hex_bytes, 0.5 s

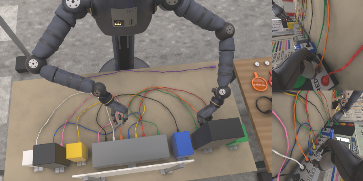R -59 1158 300, 0 67 -74, 98 14 12, 11, tips 15 28 124, 15 65 125, 6 44 74, -10 40 66, -21 39 60. L 415 1221 299, 18 66 -73, 98 -14 12, 0, tips 12 -37 123, 18 -58 125, 7 -45 62, -10 -43 55, -22 -42 51. Base. Camera 1274, 2 92 39, 100 -2 0

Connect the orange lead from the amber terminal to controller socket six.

800800800800800800E208008008008008008008008008008008008008008008008158017F4800800800F347F29308717E56C787C8008008008008008008008008008018007FD
